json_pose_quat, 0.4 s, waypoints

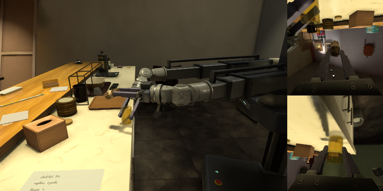R 688 418 44, 14 80 -59, -99 16 -2, 44. L 690 468 170, 100 -8 -6, 7 100 -5, 31. Camera 413 1062 378, 27 -91 -33, -96 -28 -1
{"right": {"position": [0.688, 0.418, 0.044], "rotation": [0.352, -0.581, 0.675, 0.288], "gripper": 0.044}, "left": {"position": [0.690, 0.468, 0.170], "rotation": [0.686, 0.010, 0.726, -0.043], "gripper": 0.031}}

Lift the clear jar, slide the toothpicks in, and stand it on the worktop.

{"right": {"position": [0.760, 0.438, 0.081], "rotation": [0.492, -0.626, 0.571, 0.202], "gripper": 0.042}, "left": {"position": [0.689, 0.469, 0.170], "rotation": [0.686, 0.011, 0.726, -0.043], "gripper": 0.028}}
